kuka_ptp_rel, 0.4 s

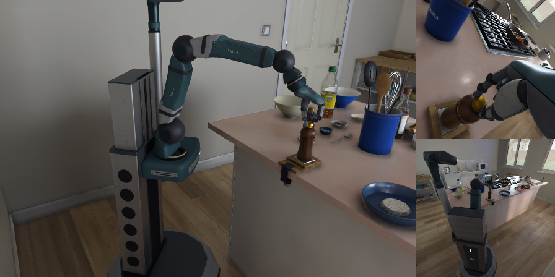R joints 9 5 93 45 0, 593 -68 161, 0 0 -100, 99 -16 0, 0, tips 2 34 125, 28 56 125, 7 44 70. Torso joints 481. Base. Camera 457 -1208 578, -18 90 -41, 98 20 2

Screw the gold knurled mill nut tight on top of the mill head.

GRIP(0.0)
SET_thumb({thumb_x 5.5, thumb_y -1.6, thumb_z -0.6})
SET_index({index_x -2.3, index_y 0.7, index_z 0.2})
